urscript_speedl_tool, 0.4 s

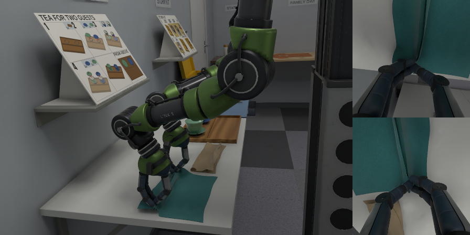R -39 474 957, -10 99 3, -95 -11 30, 0, tips 0 -5 145, 12 5 147, -12 5 146. L -97 474 766, -10 99 3, 95 10 -29, 0, tips 0 6 145, 12 -1 146, -12 -3 147. Base. Camera 511, -2 29 96, 100 7 0

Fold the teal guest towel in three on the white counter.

speedl(in_tool([-0.001, -0.008, -0.008, -0.03, 0.00, 0.00]), a=5) # right
rq_move(255) # right
set_thumb([0.000, 0.000, 0.000]) # right
set_index([0.000, 0.000, 0.000]) # right
set_middle([0.000, 0.000, 0.000]) # right
speedl(in_tool([0.001, 0.009, -0.008, 0.03, 0.01, 0.00]), a=5) # left
rq_move(255) # left
set_thumb([0.000, 0.000, 0.000]) # left
set_index([0.000, 0.000, 0.000]) # left
set_middle([0.000, 0.000, 0.000]) # left
set_base([0.000, 0.000, 0.000])
